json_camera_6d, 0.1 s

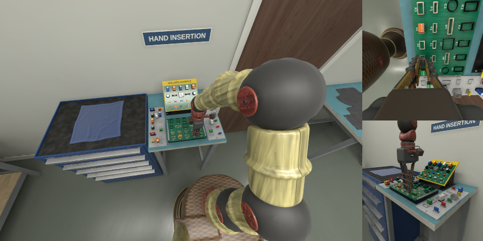R 86 75 852, 0 55 83, -14 -83 55, 14. Camera 818, 0 -55 -83
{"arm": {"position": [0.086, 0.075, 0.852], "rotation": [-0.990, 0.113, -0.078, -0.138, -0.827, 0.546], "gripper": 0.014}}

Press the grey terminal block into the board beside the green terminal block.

{"arm": {"position": [0.086, 0.077, 0.854], "rotation": [-0.990, 0.113, -0.079, -0.138, -0.827, 0.545], "gripper": 0.007}}
